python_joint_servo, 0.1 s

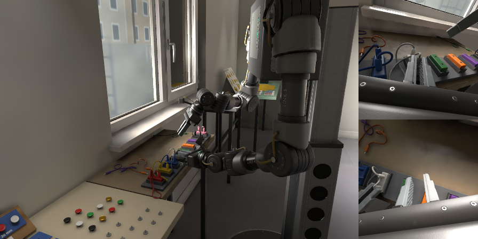R joints 3 21 -48 119 33 -77 4, 437 -147 845, 57 10 -82, 26 -96 7, 22. L joints -4 12 -54 83 17 10 9, 413 -25 789, 79 -61 -12, -61 -79 0, 8. Torso joints 831. Base. Camera 258 985 1235, 15 -95 -27, -99 -15 -2
right.servo_j([0.052, 0.373, -0.844, 2.085, 0.569, -1.337, 0.063])
right.gripper.move(0.022)
left.servo_j([-0.063, 0.202, -0.944, 1.441, 0.293, 0.181, 0.163])
left.gripper.move(0.008)
torso.move(0.831)
base.move(0.000, 0.000, 0.000)

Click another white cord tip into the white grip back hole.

right.servo_j([0.097, 0.406, -0.921, 2.088, 0.627, -1.353, 0.079])
left.servo_j([-0.065, 0.214, -0.948, 1.468, 0.285, 0.144, 0.154])
left.gripper.move(0.022)
